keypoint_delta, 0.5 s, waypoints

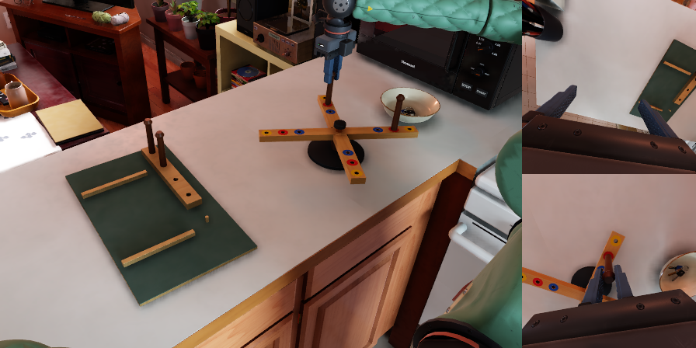R 203 589 1166, 1 100 1, 73 -2 68, 20. L -518 412 585, 0 100 0, 73 0 69, 110. Camera 1655, 1 62 78, 100 -2 0

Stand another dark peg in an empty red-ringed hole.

R501514502505499503491501489 L499500500
